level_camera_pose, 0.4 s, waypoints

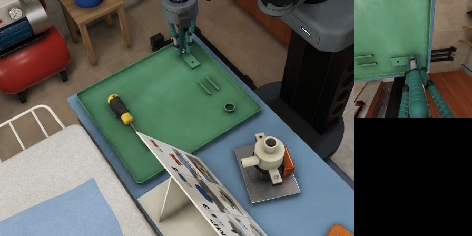R -47 1009 983, 0 100 1, -95 0 31, 20. Base. Camera 1862, -5 81 58, 100 6 0
R488752496500600501405500531020 B500500500

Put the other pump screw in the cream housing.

R488753496500600501405500531020
